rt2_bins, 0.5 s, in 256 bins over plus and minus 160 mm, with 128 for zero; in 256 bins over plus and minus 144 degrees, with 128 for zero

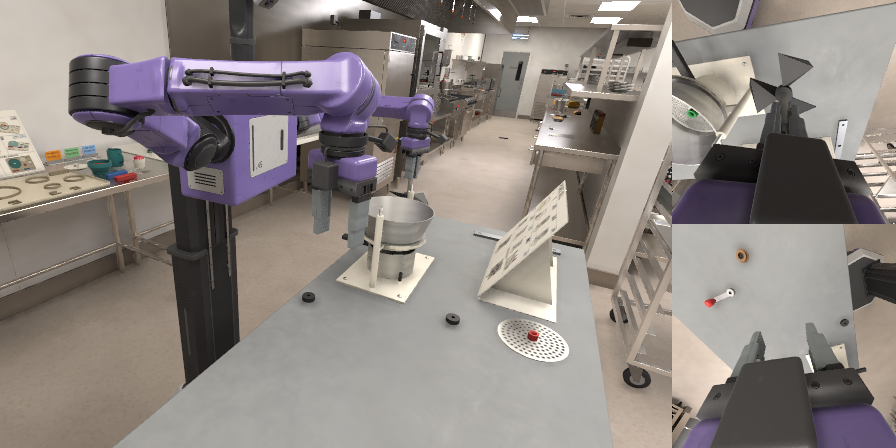R 482 -396 323, 1 0 -100, -94 34 -1, 60. L 459 350 235, 0 0 -100, 42 91 0, 13. Base. Camera 668 -919 567, -32 87 -38, 93 37 6

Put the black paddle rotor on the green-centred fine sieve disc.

0 128 128 128 128 128 128 92 138 92 202 128 128 133 254 128 128 128
